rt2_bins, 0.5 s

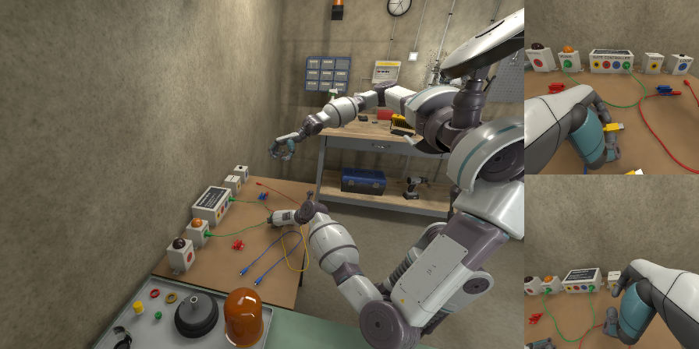R 602 -400 218, 22 60 -77, 94 -35 0, 11, tips 24 36 133, 26 81 135, 9 54 92. L 568 -165 -1, 5 -53 -85, -99 -10 1, 11, tips 25 -36 133, 26 -81 135, 8 -54 93. Base. Camera 543 801 803, 10 -87 -49, -99 -11 -1

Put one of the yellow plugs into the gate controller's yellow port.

0 128 128 128 128 128 128 231 128 128 128 128 128 128 128 128 128 128 128 128 128 128 128 252 129 125 128 129 135 128 128 128 128 128 128 128
